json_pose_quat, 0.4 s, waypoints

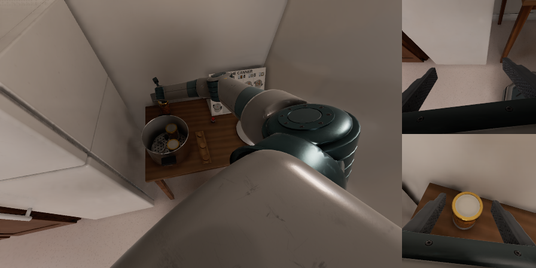R 852 -407 928, 65 -29 -70, -40 -92 0, 89. L 315 374 920, 61 -27 -75, -40 -92 0, 128. Base. Head -44 56. Camera 106 -50 1635, 40 -39 -83, -70 -71 0
{"right": {"position": [0.852, -0.407, 0.928], "rotation": [0.080, 0.903, -0.187, 0.378], "gripper": 0.089}, "left": {"position": [0.315, 0.374, 0.920], "rotation": [0.072, 0.914, -0.192, 0.349], "gripper": 0.128}, "base": [0.000, 0.000, 0.000], "head": [-0.775, 0.974]}

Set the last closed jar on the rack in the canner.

{"right": {"position": [0.870, -0.414, 0.879], "rotation": [0.080, 0.903, -0.186, 0.380]}, "left": {"position": [0.315, 0.374, 0.921], "rotation": [0.072, 0.914, -0.192, 0.350]}}
